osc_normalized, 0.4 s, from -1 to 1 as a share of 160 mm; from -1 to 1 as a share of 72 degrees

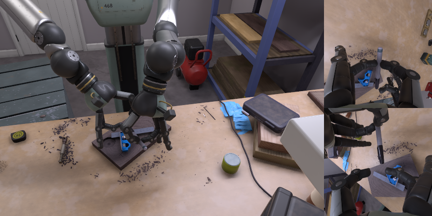R 716 -28 149, 29 61 -74, 33 -79 -51, 30, tips 0 -25 129, 23 102 129, 0 23 130, -23 102 129. L 811 -2 154, 36 -32 -88, 23 -88 41, 4, tips 0 13 129, 23 -83 143, 0 -8 131, -23 -78 145. Camera 1225 -21 632, -75 14 -65, 18 98 0

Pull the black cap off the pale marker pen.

[0.124, 0.016, -0.052, 0.000, 0.000, 0.000, 0.63, 0.000, 0.012, -0.009, 0.000, -0.003, 0.006, 0.000, -0.020, -0.004, 0.000, -0.003, 0.006, 0.000, 0.000, 0.000, 0.000, 0.000, 0.000, 1.00, 0.000, -0.067, -0.056, 0.000, -0.015, -0.006, 0.000, 0.097, -0.093, 0.000, -0.023, -0.013]
